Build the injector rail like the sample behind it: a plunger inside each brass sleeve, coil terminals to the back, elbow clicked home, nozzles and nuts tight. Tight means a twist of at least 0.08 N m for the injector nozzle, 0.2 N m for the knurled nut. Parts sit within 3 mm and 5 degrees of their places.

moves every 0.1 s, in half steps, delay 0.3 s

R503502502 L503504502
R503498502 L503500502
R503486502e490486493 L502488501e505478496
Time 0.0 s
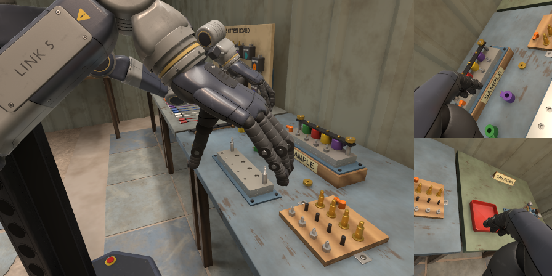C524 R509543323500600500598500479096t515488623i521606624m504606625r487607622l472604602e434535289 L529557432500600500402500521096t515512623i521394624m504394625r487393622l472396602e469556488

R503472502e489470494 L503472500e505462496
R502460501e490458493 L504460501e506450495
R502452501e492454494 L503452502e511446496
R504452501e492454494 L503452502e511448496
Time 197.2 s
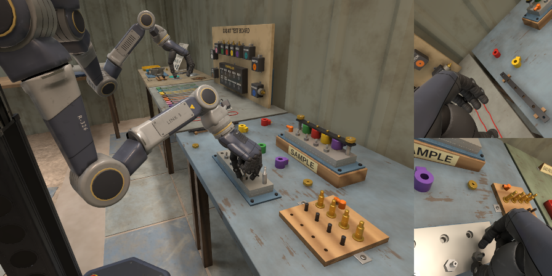C524 R522595397499600501598501481011t513529624i515565625m507544563r490543556l478542551e443566351 L470543513500600500401500484039t515480624i521425625m504426625r488425622l473423609e394546503

R504506501501404498500
R503506500500402500500i501499500
R502506501500396500500
R502506501500390500500
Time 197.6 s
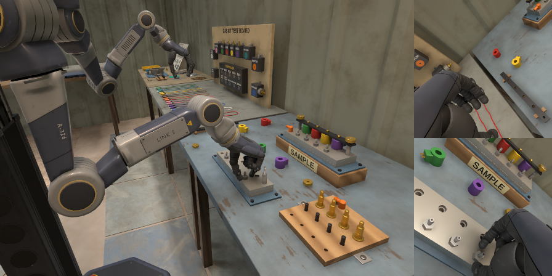C524 R522595398500600500586500551011t512529624i515565625m507544563r490543556l478542551e439567349 L470543514500600500401500484039t515480624i521425625m504426625r488425622l473423609e394546503

R503506500500386500500i500499500e581478475
R503506500502386501500
R503508500500388503500t499500499
R502508501499386502500
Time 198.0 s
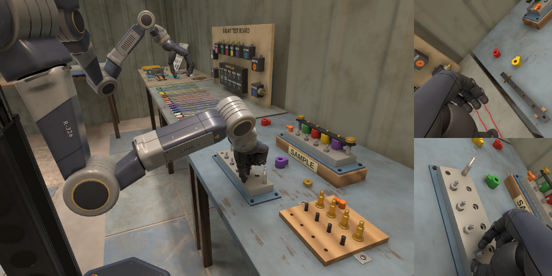C524 R522595398500600500525500597010t513529625i516564625m507544563r490543556l478542551e456563346 L470543514500600500401500484039t515480624i521425625m504426625r488425622l473423609e393546503

R503508500500386500500t498499499
R506506499500388500500
R506506499500388500500t502500500i499501500m499499511r500497510l501497509
R506508499500400500500t503506499i500496499m499499510r500497509l501498508
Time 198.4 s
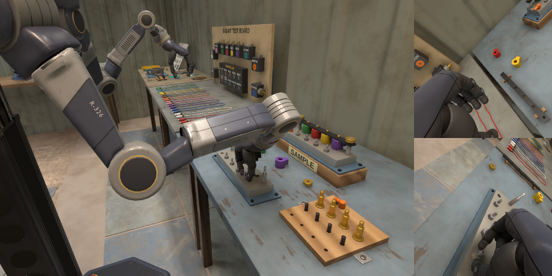C524 R522595398500600500444500583009t513530624i516563625m507544563r490543556l478542551e479551347 L470543513500600500401500484039t515480624i521425625m504426625r488425622l473423609e393546503

R507506500499440502500t504511498i501491498m499500505r500498505l501499504
R507506500t503515496i503486496m500500497r500500497l500501498
Rt500495501i499504501m500500502r500500502l500500502
R507506500500500500500t500493502i499506501r500500502l500499503
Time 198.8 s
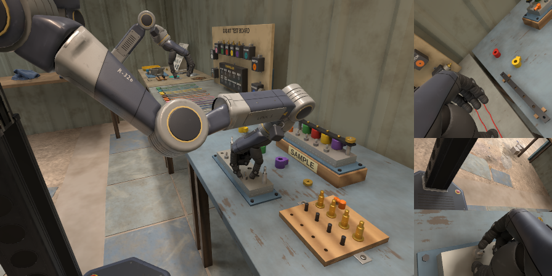C524 R522595398500600500402500522006t514532623i515562624m506543572r490540564l479539558e491540356 L470543514500600500401500484039t515480624i521425625m504426625r488425622l473423609e393546503

Rt501498501i499501500r500500504
R507506500t501510498i501489497m500501500r500500499l500500499
Rt502520493i503480493m500500497r500500497l501500497
Rt502520493i503480493
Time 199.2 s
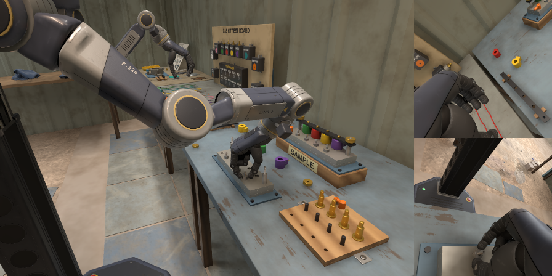C524 R522595398500600500402500518009t515530624i515564625m506543573r490540565l479539559e491539356 L470543513500600500401500484039t515480624i521425625m504426625r488425622l473423609e393546503

R507506500502510501500t502518493m500500497r500500497l501501497
R506506502500548500500i503482493m500500497r500500497
R504506501500584500500m500500497l500500498
R506506499502600501500m500500497r500500497l500500498
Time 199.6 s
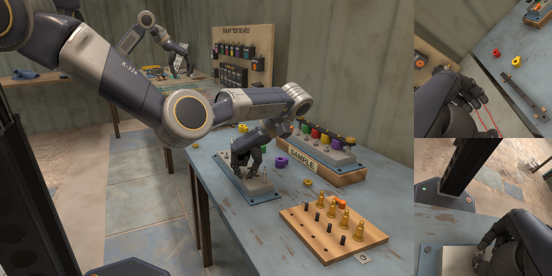C524 R522595398500600500402500519001t515536623i516559624m506543571r490540562l479539557e491540356 L470543514500600500401500484039t515480624i521425625m504426625r488425622l473423609e393546503

R506506499502602501500t502518493m500500497l500500498
R504506501500602500500e396570463
R504506501500604500500m500500497r500501498l500501498
R504506501500604500500
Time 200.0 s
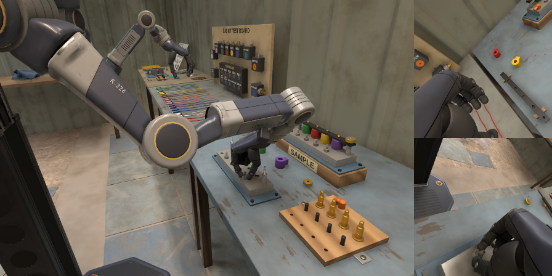C524 R522595398500600500431500572001t515535623i516559624m506544567r490540559l479539554e478552347 L470543513500600500401500484039t515480624i521425625m504426625r488425622l473423609e393546503

R504506501500602500500
R506506502500602500500m500501498r499501499l500501499
R506506502500600500500
R504504501500588500500
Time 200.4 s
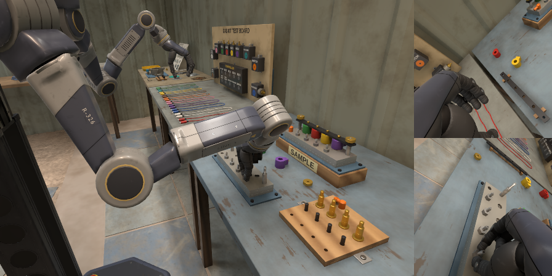C524 R522595397500600500501500600001t516535623i516559624m507544564r490541557l479541552e457563345 L470543513500600500401500484039t515480624i521425625m504426625r488425622l473423609e393546503

R506504502500576500500m500501500r500502499
R507506500500570500500
R507506498500568500500
R507506498500568500500t506520493i503484494
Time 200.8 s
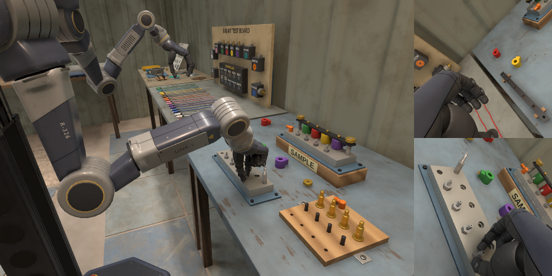C524 R522595397500600500565500576002t514535623i516558624m507545562r490542556l478541551e441567349 L470543514500600500401500484039t515480624i521425625m504426625r488425622l473423609e394546503

R504504501500562500500t506521493i503484494
R503504502499538502500
hold
Rt508521492
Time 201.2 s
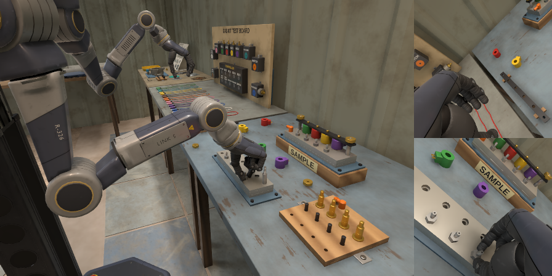C524 R522595397500600501594500534002t512534623i517556623m507545563r490543556l478541551e437567350 L470543513500600500401500484039t515480624i521425625m504426625r488425622l473423609e394546503

hold
Rt506515495i501490496
R504506505500496500500t502504499i500497499
R504506505500494500500t500499500i500501500
R502508504499492502500t500498500i500502500
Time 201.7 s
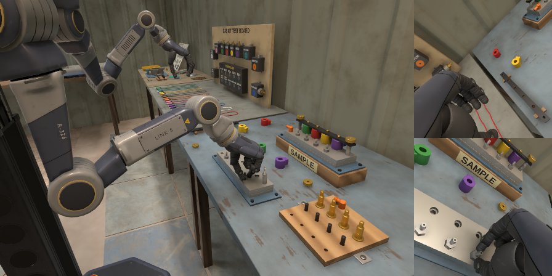C524 R522595397500600501597500523001t512535623i517556624m507545563r490543556l478541551e438567350 L470543513500600500401500484039t515480624i521425625m504426625r488425622l473423609e394546503

R502508504499490502500t501498500i500504500
R502506504499490502500t501498500
R503506502500492500500
R502506501500494500500i500500501
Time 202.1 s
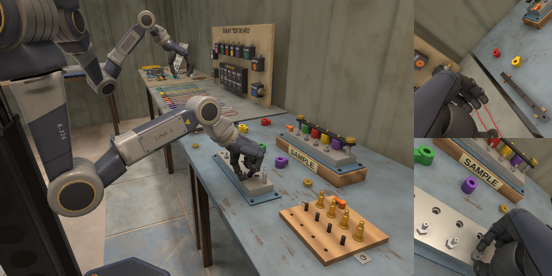C524 R522595397500600500596500528006t510531624i517558624m507545563r490543556l478541551e438567350 L470543514500600500401500484039t515480624i521425625m504426625r488425622l473423609e394546503

R502506501i500499500
Ri500499500
hold
R503504500500492500500t500501500i500499500
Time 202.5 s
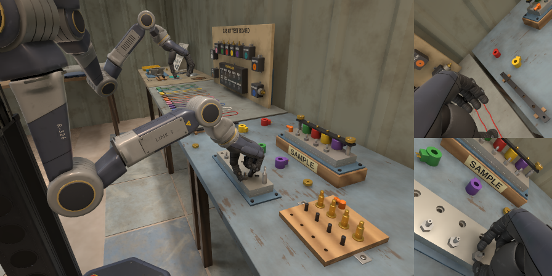C524 R522595398500600500595500532008t511530624i517560624m507545563r490543556l478541551e438567350 L470543514500600500401500484039t515480624i521425625m504426625r488425622l473423609e394546503

R503504500499458502500
R503504500499424502500
R504506501500404500500
R504506501502396501500
R503504500503422500500i500499499
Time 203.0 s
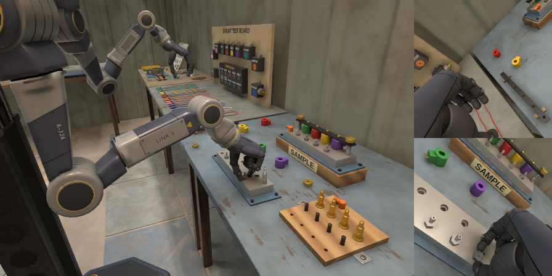C524 R522595398500600499586501551007t511530624i517560624m507545563r490543556l478541551e440567349 L470543514500600500401500484039t515480624i521425625m504426625r488425622l473423609e394546503

R504504498501466498500
R503504500500492500500
hold
Rt503501501i498505502m500499505r500498505l500499504
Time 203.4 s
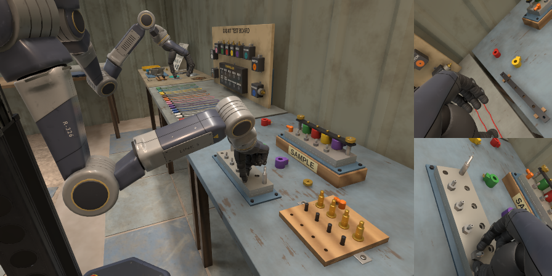C524 R522595398500600500541500591007t512530624i517559624m507545563r490543556l478541551e449565348 L470543513500600500401500484039t515480624i521425625m504426625r488425622l473423609e394546503

Rt504504501i499502502m500498512r500497510l501498509
Rt503505501l501498508
Rt502506500i500496500r500499506
Rt501501500i500495500
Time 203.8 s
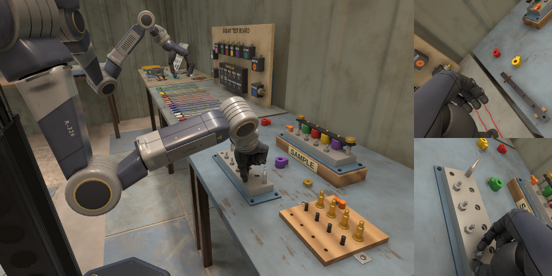C524 R522595398500600500540500592007t512531624i516561625m507544565r490542558l478541553e449565348 L470543514500600500401500484039t515480624i521425625m504426625r488425622l473423609e393546503

Rt501501499i500495500
Rt501505498i500498499
Rt502515496i501491496m500500498r500500498l500500499
Rt503523492i503484493m500500497r500500497l500500497
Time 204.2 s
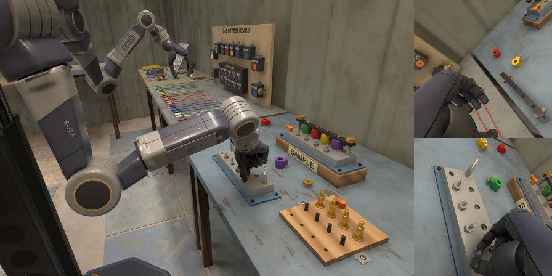C524 R522595397500600500540500592004t514533625i516559626m507543575r490540566l479539559e449565348 L470543513500600500401500484039t515480624i521425625m504426625r488425622l473423609e393546503

Rt504527490i504480491l501500497
R503506502t504525490m500500497r500500497
R503506502500518500500t503524491m500500497r500500497l501501498
R502506504500542500500i500480491m500500497l500500498
R502506501502556501500t504524491i499480491m500500497r500500497l500500498
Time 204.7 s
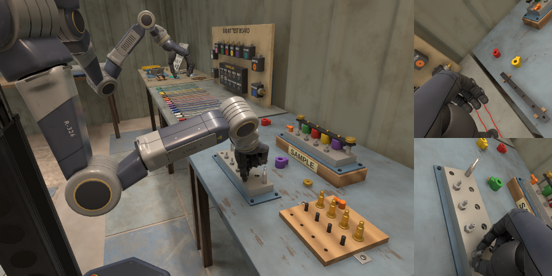C524 R522595397500600500540500592000t515535624i518558625m507543572r490540563l479539557e449565348 L470543513500600500401500484039t515480624i521425625m504426625r488425622l473423609e393546503

R506506499502560501500t507524491m500500497l500500498
R507506498500562500500t510524491m500500497r500501497l500501498
R508506496500560500500
R507506498500542500500t512523491i502482492m500500497r500501498l500501498
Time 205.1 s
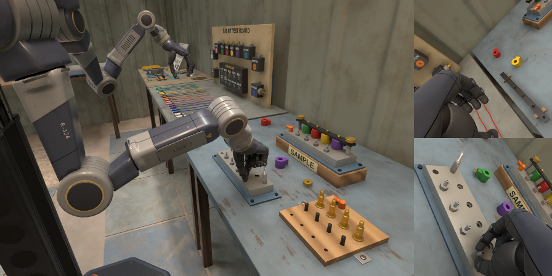C524 R522595398500600500566500575000t509536624i517557625m507544568r490540560l479539554e442567349 L470543514500600500401500484039t515480624i521425625m504426625r488425622l473423609e393546503

R503506502500518500500t510522492i502484493
Rt510523491i503483493m500501498r500501498
Rm500501498l500501499
Rt510520492i503485494m500501499
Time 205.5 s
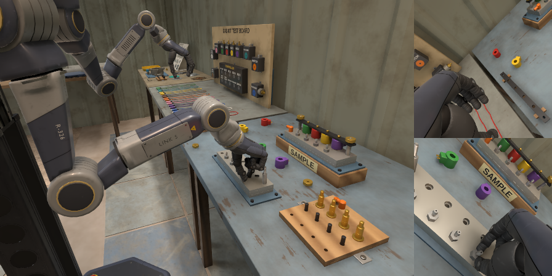C524 R523595397500600500588500547000t511537624i516556624m507544565r490541558l479541552e438567350 L470543513500600500401500484039t515480624i521425625m504426625r488425622l473423609e394546503

Rt504509497i501493497r500500501
R502506504500496500500t500499500i500501500m500499501l500499501
R501506506500492500500t500498500i499502500
R502506504502490501500t501498500i500503500
R502506504502490501500t502497500i500503500
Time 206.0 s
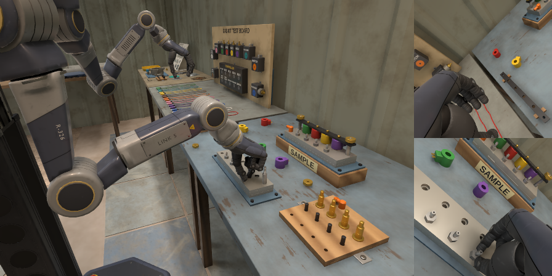C524 R523595397500600500589500546000t511536624i516556624m507545563r490541557l478542551e438567350 L470543513500600500401500484039t515480624i521425625m504426625r488425622l473423609e394546503

R500506503500490500500t504493500i500507500m500500502r500500502l500500502
Rt506492501i499506501m500498504r500499504
Rt507492501m500500507l501499505
R504504501t503497500i499504501m500500505l500499503
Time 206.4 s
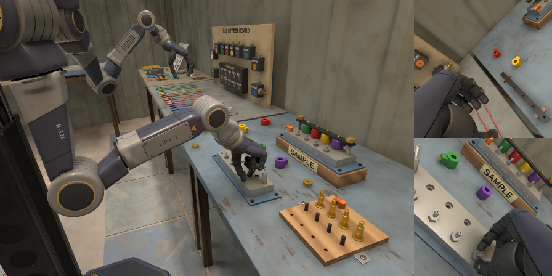C524 R522595397500600500585500552003t509533624i516560624m507544564r490541557l478541552e439567350 L470543514500600500401500484039t515480624i521425625m504426625r488425622l473423609e393546503

Rt501501500i499504501r500500502l500500503
R504506501500498500500t499503500i499503501m499501504r499500505l500499504
R504506501500472500500t500506499i500498500r499500504l501499503
R503506500500438500500t500511498i501492498m499500500r500500501l501500500
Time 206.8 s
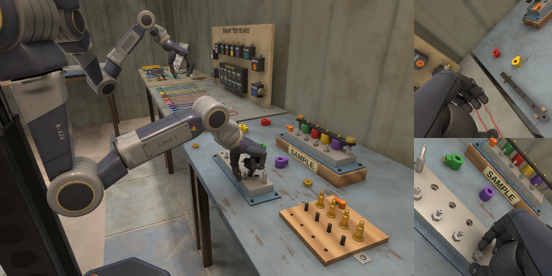C524 R522595398500600500585500553013t516526624i515564625m507543570r491540561l478540556e439567350 L470543514500600500401500484039t515480624i521425625m504426625r488425622l473423609e393546503

R503506500499416502500t500501500i500501500m500500502r500500501l501500501e531496485
R507506500500410503500t500498501m500500501
R507504500502436501500t499496501
R503504500502472501500t499497501i499504501
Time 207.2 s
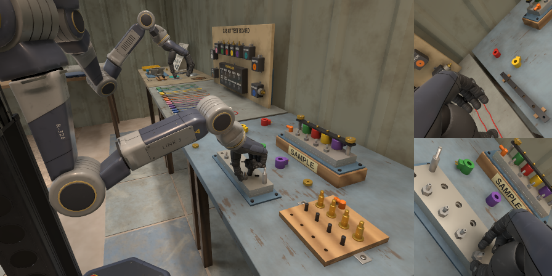C524 R522595398500600500565500576005t515532624i516560624m506543572r490540565l479539558e444566348 L470543513500600500401500484039t515480624i521425625m504426625r488425622l473423609e394546503

R501506498
Rt499497500i500501500
Rt500501500i500499500
Rt500506500i500495500
